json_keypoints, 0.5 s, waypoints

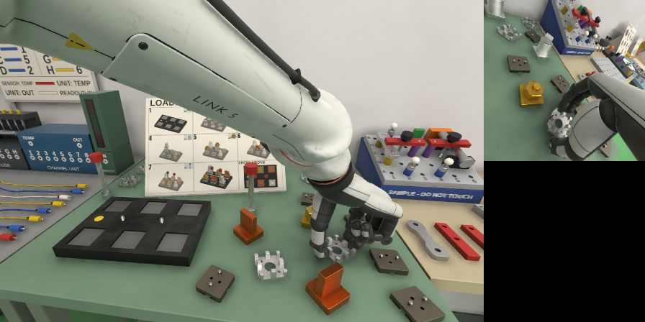R 714 -222 844, 0 0 -100, 83 -56 0, 66, tips 22 23 176, 34 110 178, 9 110 178, -14 57 94, -31 56 85. Base. Camera 312 -236 1180, 79 47 -40, 50 -86 -1
{"arm": {"points": [713.4, -222.7, 964.4, 677.9, -198.2, 844.4, 749.1, -246.2, 844.3], "thumb": [21.6, 22.7, 176.1], "index": [33.8, 109.7, 177.8], "middle": [8.6, 110.1, 177.5], "ring": [-14.1, 57.3, 93.7], "little": [-30.6, 55.7, 84.6]}, "base": [0.0, 0.0, 0.000]}

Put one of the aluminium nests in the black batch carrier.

{"arm": {"points": [713.4, -222.1, 964.6, 682.6, -200.9, 844.4, 745.4, -243.2, 844.7], "thumb": [21.6, 27.7, 176.1], "index": [33.8, 103.6, 177.8], "middle": [8.6, 105.0, 177.5], "ring": [-14.1, 57.4, 93.8], "little": [-30.3, 55.7, 84.7]}}
